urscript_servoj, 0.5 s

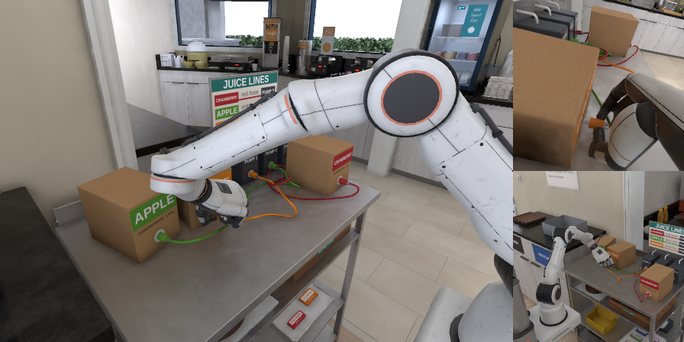R joints -25 40 82 -70 90 130, 704 105 29, 37 -11 -92, -28 -96 1, 2, tips 21 50 154, 26 83 156, 9 64 89, -14 60 80, -31 59 72. Torso joints 466. Base. Camera 172 521 504, 62 -66 -44, -72 -69 2
servoj([-0.4408, 0.6917, 1.4336, -1.2157, 1.5776, 2.2663])
rq_move(250)
set_thumb([0.021, 0.050, 0.154])
set_index([0.026, 0.083, 0.156])
set_middle([0.009, 0.064, 0.089])
set_ring([-0.014, 0.060, 0.080])
set_little([-0.031, 0.059, 0.072])
set_torso([0.466])
set_base([0.000, 0.000, 0.0000])

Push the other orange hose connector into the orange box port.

servoj([-0.4298, 0.7272, 1.3670, -1.2180, 1.5942, 2.2340])
rq_move(255)
set_thumb([0.027, 0.073, 0.143])
set_index([0.030, 0.060, 0.143])
set_ring([-0.015, 0.060, 0.079])
